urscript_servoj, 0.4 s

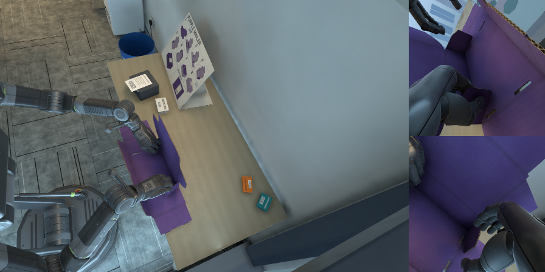R joints 23 18 -26 108 16 -70 15, 513 -109 879, 20 8 -98, 93 30 22, 58, tips 15 10 124, 21 83 125, 4 83 125, -12 84 122, -27 86 109. L joints 30 23 -32 87 55 -59 -63, 534 103 811, 41 0 -91, -18 98 -7, 0, tips 20 -52 119, 16 -61 126, 4 -57 124, -12 -51 120, -25 -54 109. Torso joints 325. Base. Camera 460 -434 1862, 27 44 -86, 94 -30 14
servoj([0.3977, 0.3209, -0.4587, 1.8900, 0.2868, -1.2168, 0.2703]) # right
rq_move(101) # right
set_thumb([0.015, 0.010, 0.124]) # right
set_index([0.021, 0.083, 0.125]) # right
set_middle([0.004, 0.083, 0.125]) # right
set_ring([-0.012, 0.084, 0.122]) # right
set_little([-0.027, 0.086, 0.109]) # right
servoj([0.5305, 0.3995, -0.5606, 1.5169, 0.9631, -1.0257, -1.0946]) # left
rq_move(255) # left
set_thumb([0.020, -0.052, 0.119]) # left
set_index([0.016, -0.061, 0.126]) # left
set_middle([0.004, -0.057, 0.124]) # left
set_ring([-0.012, -0.051, 0.120]) # left
set_little([-0.025, -0.054, 0.109]) # left
set_torso([0.325])
set_base([0.000, 0.000, 0.0000])

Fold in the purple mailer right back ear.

servoj([0.3076, 0.2961, -0.4585, 2.0418, 0.1084, -1.3065, 0.3922]) # right
rq_move(76) # right
set_thumb([0.015, 0.007, 0.124]) # right
set_index([0.021, 0.088, 0.125]) # right
set_middle([0.004, 0.087, 0.125]) # right
set_ring([-0.012, 0.089, 0.122]) # right
set_little([-0.028, 0.090, 0.109]) # right
servoj([0.5120, 0.3883, -0.5683, 1.4741, 0.9625, -0.9844, -1.1264]) # left
rq_move(254) # left
set_thumb([0.019, -0.071, 0.107]) # left
set_index([0.019, -0.038, 0.116]) # left
set_middle([0.005, -0.048, 0.120]) # left
set_ring([-0.012, -0.050, 0.119]) # left
set_little([-0.027, -0.054, 0.109]) # left
set_base([0.000, 0.000, -0.0003])
